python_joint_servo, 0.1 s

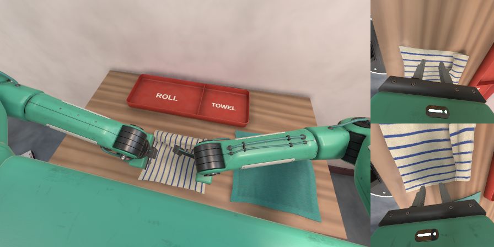R joints 67 17 -104 124 46 -90 20, 363 7 56, 24 1 -97, 97 2 24, 36. L joints 72 55 -113 139 -142 75 5, 360 214 55, 24 0 -97, 97 0 24, 36. Torso joints 674. Base. Head 14 55. Camera 124 19 673, 55 14 -82, 24 -97 0
right.servo_j([1.166, 0.292, -1.823, 2.159, 0.808, -1.576, 0.350])
right.gripper.move(0.036)
left.servo_j([1.250, 0.960, -1.980, 2.424, -2.475, 1.310, 0.093])
left.gripper.move(0.036)
torso.move(0.674)
base.move(0.000, 0.000, 0.000)
head.move(0.243, 0.966)

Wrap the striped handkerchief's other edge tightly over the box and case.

right.servo_j([1.113, 0.296, -1.797, 2.176, 0.926, -1.566, 0.346])
left.servo_j([1.221, 0.958, -1.981, 2.445, -2.340, 1.321, 0.083])
